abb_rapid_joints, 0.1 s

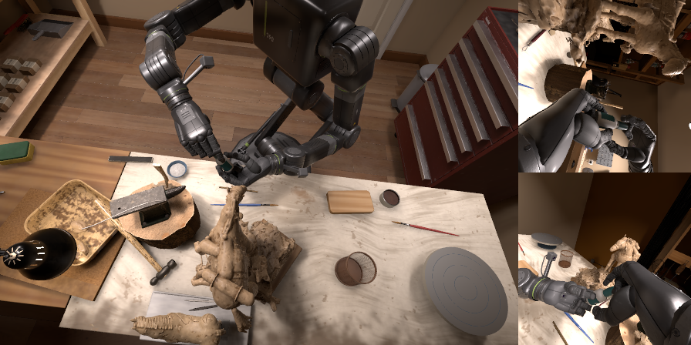R joints 78 5 -65 79 93 -52 -5, 452 204 253, -19 44 -88, 31 88 37, 28, tips 15 16 124, 15 77 125, 7 43 71, -10 40 66, -22 39 59. L joints -10 12 8 123 83 -20 77, 450 222 223, 51 -59 63, -85 -24 46, 13, tips 12 -29 123, 16 -67 125, 7 -46 64, -10 -43 56, -22 -42 51. Torso joints 287. Camera 613 511 785, -34 -33 -88, -77 63 6
T_ROB_R: MoveAbsJ [77.5,5.4,-65.2,79.4,93.0,-51.6,-5.1], vmax, fine, tool0;
T_ROB_R: g_MoveTo 28.5;
T_ROB_R: Set_thumb [15.4,16.4,124.0];
T_ROB_R: Set_index [15.3,76.8,125.0];
T_ROB_R: Set_middle [6.9,43.0,71.3];
T_ROB_R: Set_ring [-10.0,40.0,66.0];
T_ROB_R: Set_little [-21.6,39.4,59.4];
T_ROB_L: MoveAbsJ [-10.3,12.1,8.0,123.3,83.4,-20.4,76.6], vmax, fine, tool0;
T_ROB_L: g_MoveTo 12.6;
T_ROB_L: Set_thumb [12.2,-28.7,123.5];
T_ROB_L: Set_index [15.7,-66.6,124.8];
T_ROB_L: Set_middle [6.6,-46.0,63.7];
T_ROB_L: Set_ring [-10.0,-43.4,55.6];
T_ROB_L: Set_little [-21.7,-41.8,51.0];
Set_torso [286.8];

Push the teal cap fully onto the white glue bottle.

T_ROB_R: MoveAbsJ [77.9,5.2,-64.9,78.1,94.6,-54.0,-6.2], vmax, fine, tool0;
T_ROB_R: g_MoveTo 28.3;
T_ROB_R: Set_thumb [15.7,16.8,123.9];
T_ROB_R: Set_index [15.3,76.8,124.9];
T_ROB_R: Set_middle [6.5,44.2,81.6];
T_ROB_R: Set_ring [-10.1,40.2,65.6];
T_ROB_R: Set_little [-21.3,39.4,59.5];
T_ROB_L: MoveAbsJ [-8.8,11.5,7.6,124.3,80.0,-21.0,79.6], vmax, fine, tool0;
T_ROB_L: g_MoveTo 0.0;
T_ROB_L: Set_thumb [17.1,-43.8,119.6];
T_ROB_L: Set_index [18.0,-50.4,120.7];
T_ROB_L: Set_middle [6.3,-44.8,62.8];
T_ROB_L: Set_ring [-10.1,-43.7,55.4];
T_ROB_L: Set_little [-21.0,-40.9,51.8];
